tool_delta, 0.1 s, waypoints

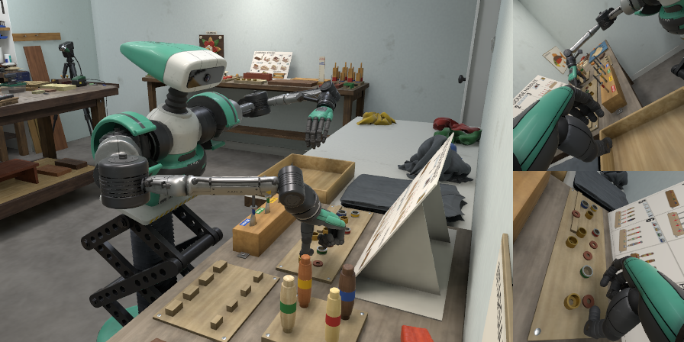R 137 487 874, 2 100 2, 74 -3 67, 20, tips 17 22 107, 17 72 108, 6 43 74, -10 40 66, -21 39 60. L 182 375 1399, -13 94 -32, 35 34 87, 34, tips 15 -22 125, 21 -71 125, 4 -71 126, -12 -72 122, -27 -74 109. Base. Camera 524, 0 32 95, 100 0 0

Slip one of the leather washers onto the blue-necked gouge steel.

R500500500500500500499t500500500i500499500m500500500r500500499l500500500 L500500500500500499499t500500500i500500500m500500500l500499500 B500500500
